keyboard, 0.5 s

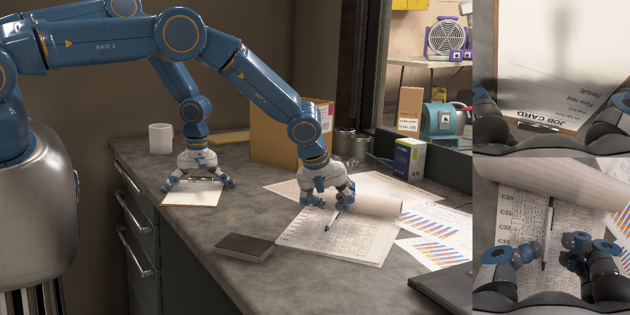R 215 405 1086, 35 89 29, 92 -26 -30, 22, tips 0 -23 108, 15 21 110, -15 21 110. L -101 458 1328, 2 100 1, -95 2 -30, 115, tips 0 92 100, 15 -91 102, -15 -89 104. Camera 464, 0 27 96, 100 -1 0

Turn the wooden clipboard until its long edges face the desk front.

L> d2 r1 w1 q20 middle 0 -1 -1
